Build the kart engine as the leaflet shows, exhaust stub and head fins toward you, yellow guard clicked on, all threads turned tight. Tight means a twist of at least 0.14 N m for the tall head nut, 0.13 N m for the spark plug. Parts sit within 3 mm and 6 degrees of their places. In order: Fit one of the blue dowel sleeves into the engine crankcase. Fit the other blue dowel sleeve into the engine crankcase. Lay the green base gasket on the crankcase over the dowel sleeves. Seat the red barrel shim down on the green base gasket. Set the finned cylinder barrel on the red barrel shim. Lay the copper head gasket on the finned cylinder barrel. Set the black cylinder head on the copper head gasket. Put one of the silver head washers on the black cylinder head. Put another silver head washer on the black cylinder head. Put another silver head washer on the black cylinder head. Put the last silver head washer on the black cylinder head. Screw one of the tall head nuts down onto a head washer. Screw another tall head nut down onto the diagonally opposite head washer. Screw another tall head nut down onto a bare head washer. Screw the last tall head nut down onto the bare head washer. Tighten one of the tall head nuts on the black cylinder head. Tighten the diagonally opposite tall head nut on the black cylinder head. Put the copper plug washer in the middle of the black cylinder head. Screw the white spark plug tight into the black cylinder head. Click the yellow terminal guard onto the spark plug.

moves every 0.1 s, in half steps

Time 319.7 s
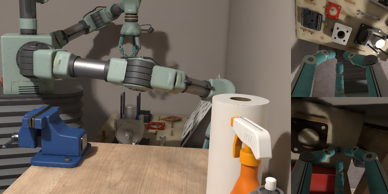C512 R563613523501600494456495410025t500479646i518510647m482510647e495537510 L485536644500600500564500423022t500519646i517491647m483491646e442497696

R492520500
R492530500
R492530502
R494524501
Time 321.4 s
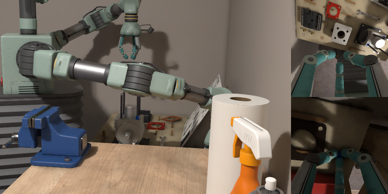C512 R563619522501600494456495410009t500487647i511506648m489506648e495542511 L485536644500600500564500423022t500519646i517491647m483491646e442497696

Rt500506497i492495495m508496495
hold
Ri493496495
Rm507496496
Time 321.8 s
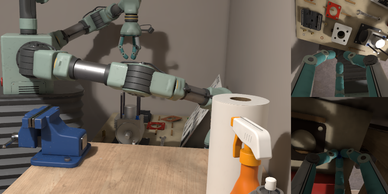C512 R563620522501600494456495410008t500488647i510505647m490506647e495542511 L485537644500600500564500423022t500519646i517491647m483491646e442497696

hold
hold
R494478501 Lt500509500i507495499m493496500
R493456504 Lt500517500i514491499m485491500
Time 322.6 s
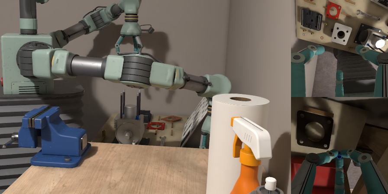C512 R559607526502600495462496408008t500488647i510505646m490506647e492533504 L485536644500600500564500423085t500552647i543475647m457475647e442497696

R420386573502464502500
R414386576502462502500
R415386578502462502500
R415386578503462503500
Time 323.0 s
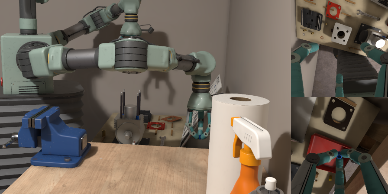C512 R547590537503600497480497402008t500488647i510505646m490506647e488521497 L485536644500600500564500424102t500559647i550471646m449470646e442497696

R415388578503462503500t500506497i493497497m506495496
R413390579503462503500
R410396583503462503500
R404402587503460503500
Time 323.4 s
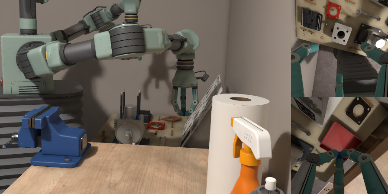C512 R534573549502600499501499400008t500488646i510506647m490505647e486512497 L485536644500600500564500423102t500559647i551471646m449470646e442497696

R399414592501460504500
R394426597500458502500
R391442600500460502500
R388456605500460502500
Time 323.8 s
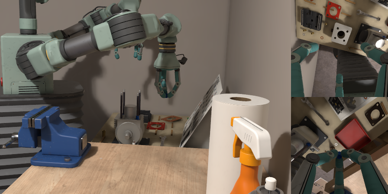C512 R518561564501600499523499403008t500488646i510506647m490505647e486504501 L485536644500600500564500423102t500559647i551471646m449470646e442497696

R386470605500460502500
R384484607500460502500
R382494608500460502500
R382502608500462502500
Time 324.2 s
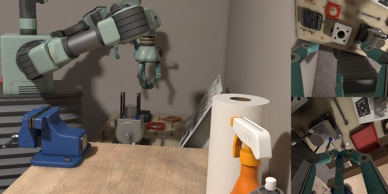C512 R501558580501600499543499410008t500488646i510506647m490505647e488500511 L485537644500600500564500423102t500559647i551471646m449470646e442497696

R389506602500464502500m507496496
R398508594500468502500
R416506576502474502500
R437504557502480500500
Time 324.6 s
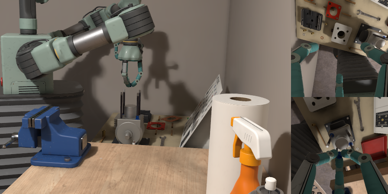C512 R485559596500600499559499419008t500488646i510506647m490506647e492499526 L485537644500600500564500423102t500559647i551471646m449470646e442497696

R460500533
hold
R491498506500498502500
hold
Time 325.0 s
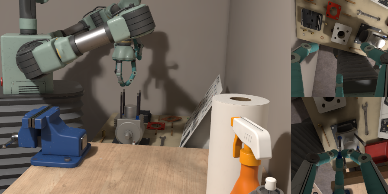C512 R480559600501600500563499422008t500488646i510506647m490506646e492498531 L485536644500600500564500423102t500559647i551471646m449470646e442497696

hold
hold
R498498498
hold
R499500496
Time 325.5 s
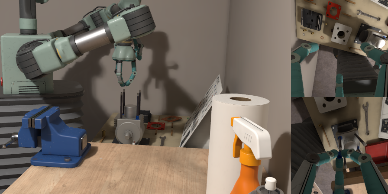C512 R480559600500600500563500422008t500488646i510506647m490506646e492499531 L485537644500600500564500423102t500559647i551471646m449470646e442497696

Ri494495496m507496496 L497498497
hold
hold
hold
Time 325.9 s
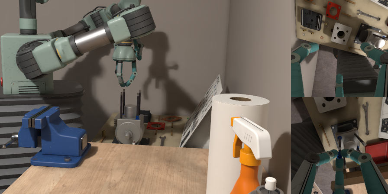C512 R480560600500600500563500422008t500488646i511505646m490506646e493499531 L485537644500600500564500423102t500559647i551471646m449470646e442497696

hold
R500508500
R500520500
R500530500
R498536500i493497497m506496497
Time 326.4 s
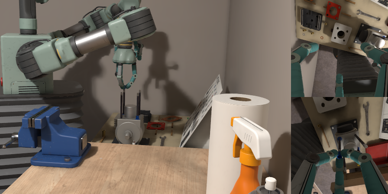C512 R480563600500600500563500422008t500488646i511505646m490506646e493500531 L485537644500600500564500423102t500559647i551471646m449470646e442497696

R498550500
R498564500
R498580500
R498588500
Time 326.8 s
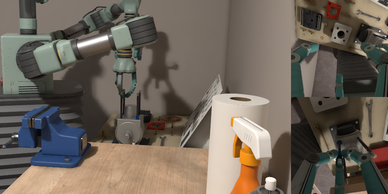C512 R480573600500600500563500422008t500488646i510506647m490506647e495506532 L485537644500600500564500423102t500559647i551471646m449470646e442497696

R498588498
R498580498
R498564498
R498546500
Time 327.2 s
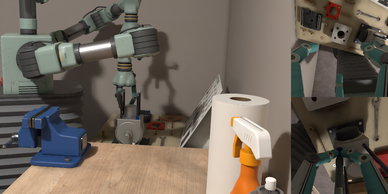C512 R480585600500600500563500422008t500488646i510506647m490506647e498515533 L485537644500600500564500423102t500559647i551471646m449470646e442497696

R498528500
hold
hold
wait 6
Rt500503498i497498498m504498498
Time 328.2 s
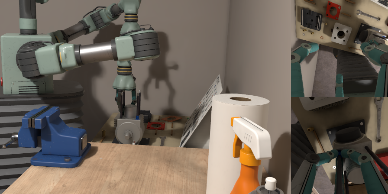C512 R480588600500600500563500422008t500488646i510506647m490506647e498517533 L485537644500600500564500423102t500559647i551471646m449470646e442497696

Rt500501500i499500500m501500500
Rt500498500i501501500m499501500
Rt500497500i502501500m498501500
Rt500496500i504502500m497502500
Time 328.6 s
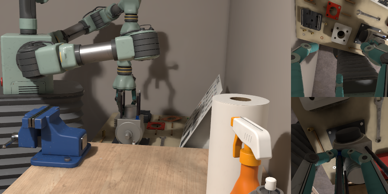C512 R480588600500600500563500422011t500486646i511507647m488507647e498517533 L485537644500600500564500423102t500559647i551471646m449470646e442497696

R498496500t500495500i505503500m495503500
Ri504502500
hold
hold
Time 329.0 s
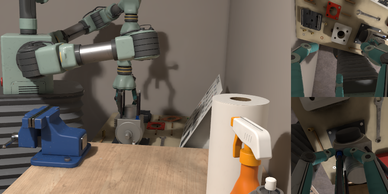C512 R480588600500600500563500422022t500481646i516510647m484510647e498517534 L485537644500600500564500423102t500559647i551471646m449470646e442497696

hold
Rm500500499
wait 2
R498480498
R498460498
R498432498
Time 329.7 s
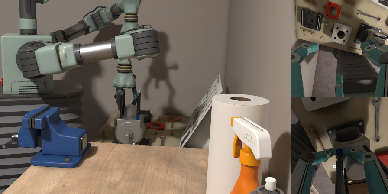C512 R481585600500600500563500422022t500481646i516510647m484510646e498516533 L485537644500600500564500423102t500559647i551471646m449470646e442497696

R498410498
R498396498
R498388500
R498386498
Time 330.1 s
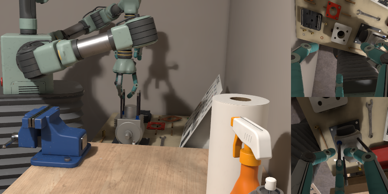C512 R480570600500600500563500422022t500481646i516510647m484510646e495506532 L485537644500600500564500423102t500559647i551471646m449470646e442497696

R498384500
R498386498
R496390501
R496406499
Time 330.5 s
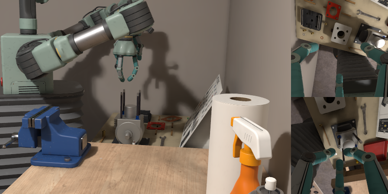C512 R480552600500600500563500422022t500481646i516510647m484510646e491495531 L485537644500600500564500423102t500559647i551471646m449470646e442497696

R496426499
R498452498
hold
hold
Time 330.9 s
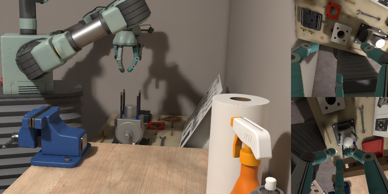C512 R480545600500600500563500422022t500481646i516510647m484510646e488490531 L485537644500600500564500423102t500559647i551471646m449470646e442497696

hold
hold
hold
B500501495
B500502485
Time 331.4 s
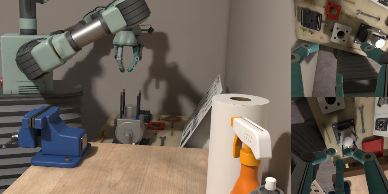C512 R480545599500600500562500422022t500481646i516510647m484510646e488490530 L485537643500600500564500423102t500559647i551471646m449470646e443497696

B500504473
B500506462
B500508452
B500509443
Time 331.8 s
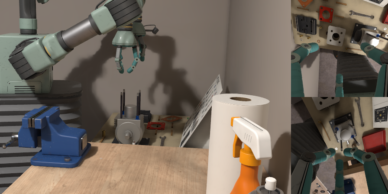C512 R480545591500600500553500415022t500481646i516510647m484510646e481490523 L490537634500600500555500416102t500559647i551471646m449470646e452497692

B500511435
B500512428
B500513421
R496498501500500498500 B500513417
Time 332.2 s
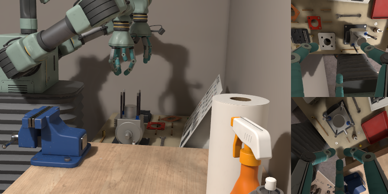C512 R477545576500600500535500406022t500481646i516510647m484510646e465490509 L496537616500600500536500407102t500559647i551471646m449470646e470497681

B500514415
B500514414
B500514414
B500513415
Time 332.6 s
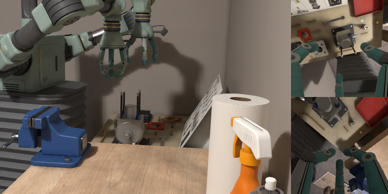C512 R470545559500600500511500401022t500481646i516510647m484510646e442490497 L497537593500600500513500401102t500559647i551471646m449470646e487497663

B500513419
B500512424
B500511431
B500510439
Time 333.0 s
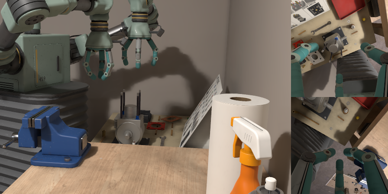C512 R460545546500600500490500400022t500481646i516510647m484510646e420490491 L495537574500600500492500400102t500559647i551471646m449470646e499497643

B500508448
B500507457
B500505468
B500504479
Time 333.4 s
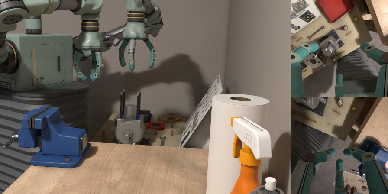C512 R454545540500600500479500402022t500481646i516510647m484510646e406490490 L491537564500600500481500402102t500559647i551471646m449470646e505497631

B500501490
hold
hold
hold
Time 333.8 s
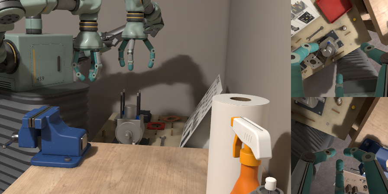C512 R454545539500600500478500402022t500481646i516510647m484510646e404490490 L491537563500600500480500402102t500559647i551471646m449470646e505497629

R511488495500504500500 L509498521
R528478488500510500500 L521498540500498500500
R552462476500520500500 L543498573500496500500
R571452468500528500500 L556498598500496500500
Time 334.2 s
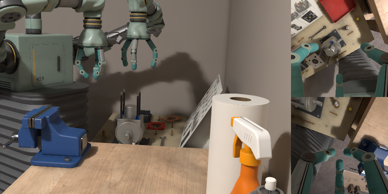C512 R459542537500600500473500404022t500481646i516510647m484510646e405488491 L495537569500600500481500402102t500559647i551471646m449470646e506497634

R586452463500532500500 L572500621500494500500
R589458460500534500500 L579502634500494500500
R578474464500530500500 L582510640500494500500
R561488470500524498500 L582516640500494500500
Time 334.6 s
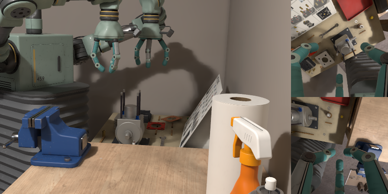C512 R472536531499600500456500410022t500481646i516510647m484510646e410485497 L507538590500600499484499401102t500559647i551471646m449470646e508498654

R537498482 L580526640500494500500
L580532638502494500500
L577540637502494500500
R500498498 L576548633502494500500
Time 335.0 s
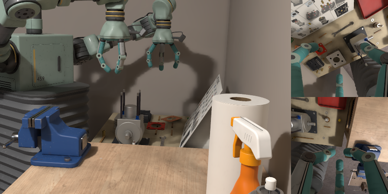C512 R476536530500600500452500412022t500481646i516510647m484510646e413486499 L520543611500600500488500401102t500559647i551471646m449470646e505503675

L576556631500494500500
L575562629500494500500
L575566627500494500500
R496498499 L575568627502494500500
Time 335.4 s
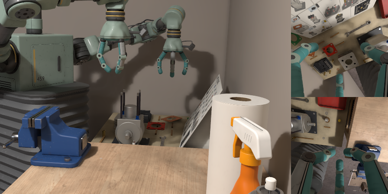C512 R476536530500600500452500412022t500481646i516510647m484510646e413486499 L532553632499600499491499400102t500559647i551471646m449470646e501511691

L575570625502494500500
L573572625502494500500
L573572625502494498500
L573570627502494498500
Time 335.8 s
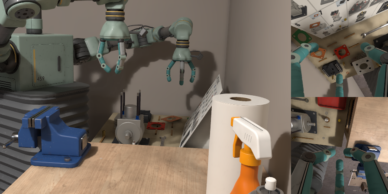C512 R476536529500600500452500412022t500481646i516510647m484510646e413486499 L544565651499600499494499400102t500559647i551471646m449470646e497518700

L573570627502494498500
L573570627500492500500
L573570625
L572572623502494498500
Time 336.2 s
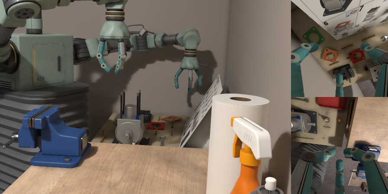C512 R476536530500600500452500412022t500481646i516510647m484510646e413486499 L556576671499600499498499400102t500559647i551471646m449470646e495524705

L569578620502494498500
L566586612502494498500
L557596600502492498500
L550606585
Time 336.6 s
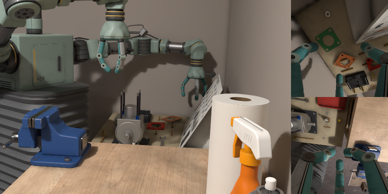C512 R476536530500600500452500412022t500481646i516510647m484510646e412486499 L567590688499600500501500400102t500559647i551471646m449470646e497528703

L537614566502494498500
L527616547500494498500
L514602528500494498500
L505582513
